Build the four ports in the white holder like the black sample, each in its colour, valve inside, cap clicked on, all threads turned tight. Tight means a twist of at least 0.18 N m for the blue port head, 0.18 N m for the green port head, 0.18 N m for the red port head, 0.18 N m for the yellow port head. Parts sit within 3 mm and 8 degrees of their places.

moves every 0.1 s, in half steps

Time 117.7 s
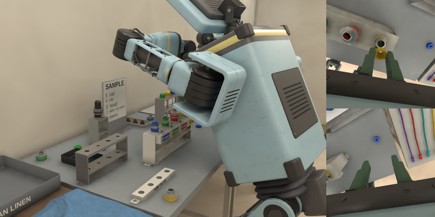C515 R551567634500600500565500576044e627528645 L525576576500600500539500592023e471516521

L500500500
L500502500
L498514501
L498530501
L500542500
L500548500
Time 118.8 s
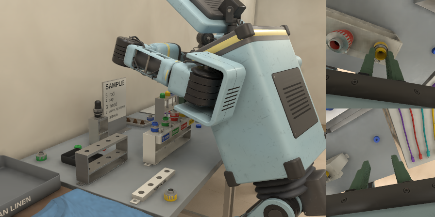C515 R551567634500600500565500576044e627528645 L525588577500600500539500592023e470523523

L500500500500500500511
hold
hold
hold
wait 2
L500486500
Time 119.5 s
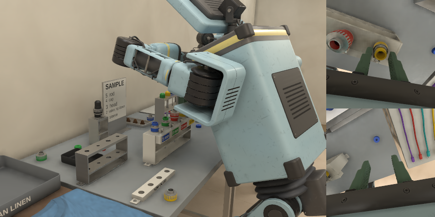C515 R551567634500600500565500576044e627528645 L525588577500600500539500592034e470523523

L496468498500500500516
L477450491e489468475
L452444480499502498500
L426456468
L407478461500502500500
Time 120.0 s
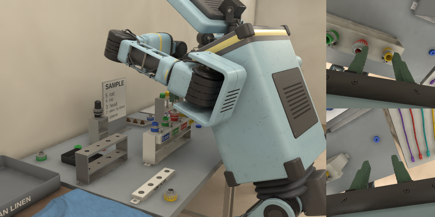C515 R551567634500600500565500576044e627528645 L512577572500600500540500592050e465517514

L400496459
L398506458498502501500
L400514456e461516423
L400516459500502500500e467516423
L400520459500502500500e471522425
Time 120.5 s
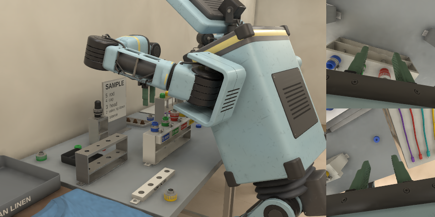C515 R551567634500600500565500576044e627528645 L485579560500600500541500591050e453521493

L400522459500502500500e476522428
L401526458e480524430
L400526459500502500500e485522436
L403530459e491520442
L404528461498502501500
